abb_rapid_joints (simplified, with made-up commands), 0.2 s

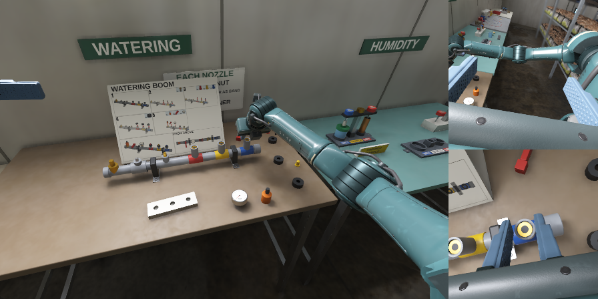R joints 61 26 -46 56 -143 64 25, 719 -291 116, 60 -6 -80, -9 -100 1, 28. L joints 42 28 5 116 -59 88 -23, 362 141 449, -8 -99 -7, -100 8 0, 110. Torso joints 457. Base. Camera 113 -24 548, 77 -22 -60, -28 -96 0
T_ROB_R: MoveAbsJ [60.9,26.1,-46.3,56.4,-143.5,63.9,24.8], v10, fine, tool0;
T_ROB_R: g_MoveTo 27.8;
T_ROB_L: MoveAbsJ [42.4,28.3,5.4,115.6,-59.4,87.9,-22.8], v10, fine, tool0;
T_ROB_L: g_MoveTo 110.0;
Set_torso [456.5];
Set_base [0.0,0.0,0.0];

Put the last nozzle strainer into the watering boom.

T_ROB_R: g_MoveTo 34.1;
